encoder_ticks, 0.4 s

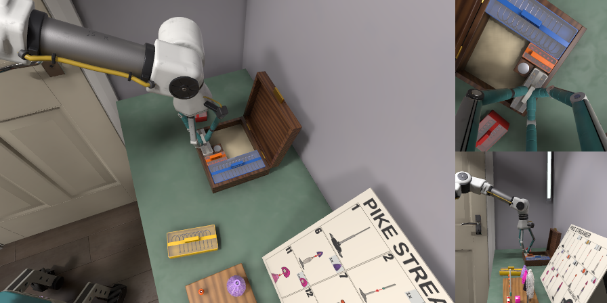R joints 144 3 121 91 45 61 -16, 595 -551 52, 2 -5 -100, -56 82 -5, 3, tips 0 -12 199, 4 4 199, -6 4 198. Torso joints 176. Base. Camera 206 -689 645, 52 9 -85, 19 -98 1
3690,2078,3424,3080,2559,2747,1871,3,0,-12,199,4,4,199,-6,4,198,176,0,0,2048

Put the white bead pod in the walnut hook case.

3671,2101,3423,3039,2553,2789,1882,1,0,2,194,-8,-11,192,4,-3,193,176,0,0,2048
